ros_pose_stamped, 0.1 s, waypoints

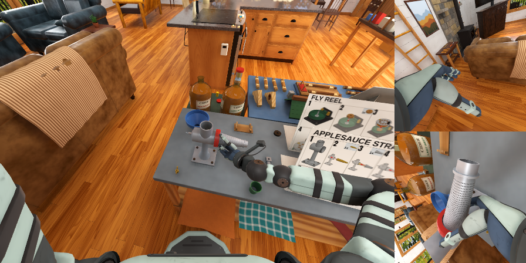R 509 -100 169, 74 64 19, 30 -6 -95, 81, tips 13 -10 103, 20 89 104, 5 90 106, -8 34 55. L 407 444 571, 40 28 -87, 57 -82 0, 81, tips 13 10 103, 18 -89 104, 3 -89 105, -11 -90 102. Base. Head 0 50. Camera 131 -1 678, 64 0 -77, 0 -100 0
right_pose: {position: {x: 0.5094, y: -0.1000, z: 0.1693}, orientation: {x: -0.605, y: 0.191, z: -0.403, w: 0.659}}
right_gripper: {position: 0.0806}
right_thumb: {thumb_x: 0.0128, thumb_y: -0.0102, thumb_z: 0.1033}
right_index: {index_x: 0.0198, index_y: 0.0888, index_z: 0.1044}
right_middle: {middle_x: 0.0054, middle_y: 0.0896, middle_z: 0.1056}
right_ring: {ring_x: -0.0082, ring_y: 0.0340, ring_z: 0.0552}
left_pose: {position: {x: 0.4066, y: 0.4435, z: 0.5710}, orientation: {x: -0.924, y: -0.288, z: -0.241, w: 0.076}}
left_gripper: {position: 0.0806}
left_thumb: {thumb_x: 0.0126, thumb_y: 0.0103, thumb_z: 0.1033}
left_index: {index_x: 0.0178, index_y: -0.0890, index_z: 0.1043}
left_middle: {middle_x: 0.0033, middle_y: -0.0895, middle_z: 0.1053}
left_ring: {ring_x: -0.0106, ring_y: -0.0901, ring_z: 0.1021}
base: {forward: 0.0000, left: 0.0000, turn_left: 0.000}
head: {pan: 0.000, tilt: 0.872}

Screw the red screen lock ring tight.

right_pose: {position: {x: 0.5097, y: -0.1016, z: 0.1664}, orientation: {x: -0.584, y: 0.136, z: -0.453, w: 0.660}}
right_thumb: {thumb_x: 0.0128, thumb_y: -0.0103, thumb_z: 0.1034}
right_middle: {middle_x: 0.0049, middle_y: 0.0896, middle_z: 0.1056}
right_ring: {ring_x: -0.0082, ring_y: 0.0341, ring_z: 0.0545}
left_pose: {position: {x: 0.4057, y: 0.4442, z: 0.5718}, orientation: {x: -0.924, y: -0.288, z: -0.242, w: 0.076}}
base: {forward: -0.0006, left: 0.0000, turn_left: 0.000}
